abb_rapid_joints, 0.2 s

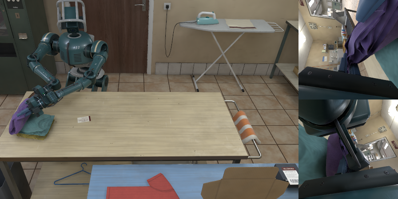R joints 92 -9 -102 57 21 -89 22, 677 13 1021, 88 -43 -22, 10 -29 95, 6. L joints 82 12 -76 38 114 -22 -139, 791 42 1018, 75 -61 -27, -12 28 -95, 8. Torso joints 334. Base. Camera 1739 1082 2050, -78 -21 -59, -29 96 3
T_ROB_R: MoveAbsJ [91.7,-9.5,-102.1,56.5,21.3,-89.1,22.2], vmax, fine, tool0;
T_ROB_R: g_MoveTo 6.4;
T_ROB_L: MoveAbsJ [81.9,12.3,-75.6,38.3,114.4,-22.0,-139.2], vmax, fine, tool0;
T_ROB_L: g_MoveTo 7.7;
Set_torso [334.3];
Set_base [0.0,0.0,0.0];

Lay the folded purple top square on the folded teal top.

T_ROB_R: MoveAbsJ [90.2,-11.3,-101.1,54.8,21.4,-88.9,23.9], vmax, fine, tool0;
T_ROB_R: g_MoveTo 0.4;
T_ROB_L: MoveAbsJ [82.0,14.6,-77.0,40.2,113.0,-24.3,-138.6], vmax, fine, tool0;
T_ROB_L: g_MoveTo 0.8;
